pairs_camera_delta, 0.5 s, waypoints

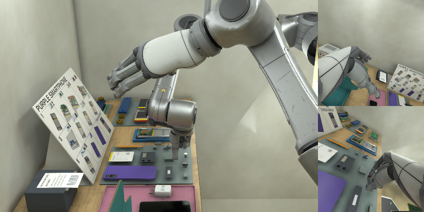R 56 161 1264, -7 91 42, 19 -40 90, 0, tips 18 38 122, 19 61 124, 7 48 72, -11 44 64. L -30 -63 748, -31 33 89, 88 -24 40, 104, tips 9 10 133, 25 -112 135, 7 -113 135, -11 -113 131. Base. Camera 653, -4 -93 -36

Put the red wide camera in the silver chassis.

R: position x=-40 y=-47 z=+64 rotation rx=-1.2 ry=-30.9 rz=-12.4 grip=-1 thumb thumb_x=+0 thumb_y=+4 thumb_z=-2 index index_x=+1 index_y=-5 index_z=-2 middle middle_x=+0 middle_y=+0 middle_z=+0 ring ring_x=+0 ring_y=+0 ring_z=+0 | L: position x=+0 y=+0 z=+0 rotation rx=-0.1 ry=+0.0 rz=-0.1 | base forward=+0 left=+0 turn_left=+0.0
